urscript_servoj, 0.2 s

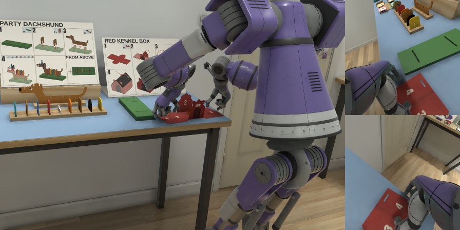R joints 38 17 -36 95 6 -104 123, 462 -134 23, 16 34 -92, 7 -94 -34, 40, tips 15 9 116, 15 85 117, 6 43 74, -10 40 66. L joints 60 31 -72 96 34 -96 152, 450 124 24, 16 -34 -92, -5 -94 34, 40, tips 15 -9 115, 15 -85 117, 6 -44 74, -10 -41 66. Torso joints 500. Base. Camera -802 951 578, 78 -53 -34, -53 -84 9
servoj([0.6655, 0.2898, -0.6324, 1.6502, 0.1062, -1.8099, 2.1492]) # right
rq_move(149) # right
set_thumb([0.015, 0.009, 0.116]) # right
set_index([0.015, 0.085, 0.117]) # right
set_middle([0.006, 0.043, 0.074]) # right
set_ring([-0.010, 0.040, 0.066]) # right
servoj([1.0435, 0.5428, -1.2500, 1.6841, 0.5944, -1.6798, 2.6470]) # left
rq_move(149) # left
set_thumb([0.015, -0.009, 0.115]) # left
set_index([0.015, -0.085, 0.117]) # left
set_middle([0.006, -0.044, 0.074]) # left
set_ring([-0.010, -0.041, 0.066]) # left
set_torso([0.500])
set_base([0.000, 0.000, 0.0000])

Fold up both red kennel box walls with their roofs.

servoj([0.6720, 0.2804, -0.6355, 1.6250, 0.1026, -1.7957, 2.1486]) # right
rq_move(150) # right
set_index([0.015, 0.084, 0.117]) # right
set_middle([0.006, 0.043, 0.075]) # right
servoj([1.0375, 0.5253, -1.2526, 1.6614, 0.5849, -1.6735, 2.6549]) # left
rq_move(150) # left
set_thumb([0.015, -0.009, 0.116]) # left
set_index([0.015, -0.084, 0.116]) # left
set_middle([0.006, -0.044, 0.075]) # left
set_ring([-0.010, -0.040, 0.065]) # left
set_base([0.000, 0.000, 0.0003])
